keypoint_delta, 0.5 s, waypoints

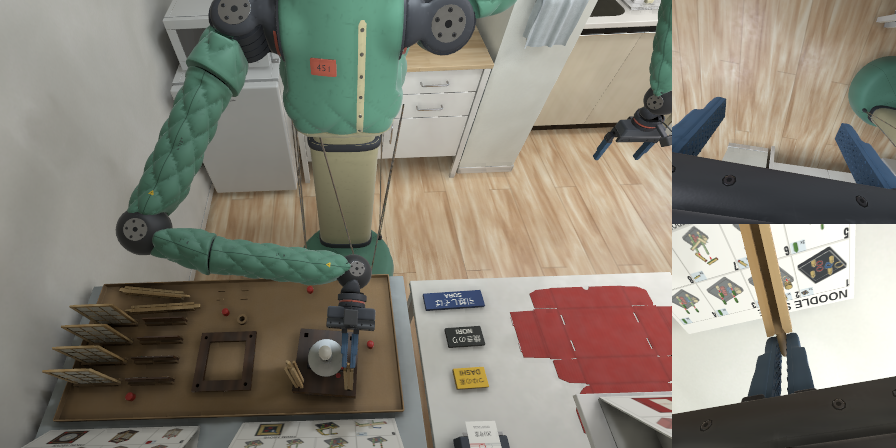R 0 861 219, -8 25 -96, 100 0 -8, 7. L 838 830 818, 0 100 0, -100 0 2, 110. Base. Camera 1146, -3 82 57, 100 3 0

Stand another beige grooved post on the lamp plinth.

R500513500507501499492501500 L500500500500500500500500500 B500500500
